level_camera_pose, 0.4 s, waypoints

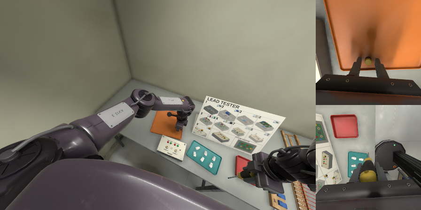R 368 520 53, -1 100 0, -40 0 -91, 33. L 157 732 377, 0 100 0, 39 0 92, 35. Base. Head 20 50. Camera 755, 0 77 64, 100 0 0
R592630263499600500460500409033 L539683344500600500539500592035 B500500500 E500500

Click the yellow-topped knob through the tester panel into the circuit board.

R592630263499600500460500409000 L539683344499600500538500593010
